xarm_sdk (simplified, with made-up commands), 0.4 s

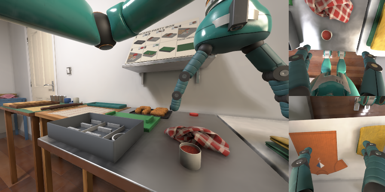R 379 -493 236, 0 0 -100, 0 100 0, 126, tips 0 -75 146, 12 74 147, -12 74 147. L 372 -18 136, 0 0 -100, 0 -100 0, 126, tips 0 75 145, 12 -74 147, -12 -74 147. Base. Head 24 4. Camera 177 37 161, 91 40 -7, 40 -92 0
right.set_servo_cartesian([379.2, -493.1, 236.4, -180.0, 0.0, 180.0])
right.set_gripper_position(850)
right.move_thumb(0.0, -74.9, 145.6)
right.move_index(11.5, 73.6, 146.7)
right.move_middle(-11.5, 73.6, 146.7)
left.set_servo_cartesian([371.5, -17.5, 135.8, 180.0, 0.0, 0.0])
left.set_gripper_position(850)
left.move_thumb(0.0, 75.1, 145.5)
left.move_index(11.5, -74.0, 146.6)
left.move_middle(-11.5, -74.0, 146.6)
base.move(0.0, 0.0, 0.0)
head.move(23.8, 4.0)

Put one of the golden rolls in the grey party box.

right.set_servo_cartesian([379.2, -493.2, 236.4, -180.0, 0.0, 179.9])
left.set_servo_cartesian([415.7, 25.8, 129.0, 180.2, -3.5, 0.5])
left.set_gripper_position(684)
left.move_thumb(0.0, 59.0, 145.9)
left.move_index(11.5, -56.5, 147.1)
left.move_middle(-11.5, -56.5, 147.1)
base.move(0.1, 0.1, 0.0)
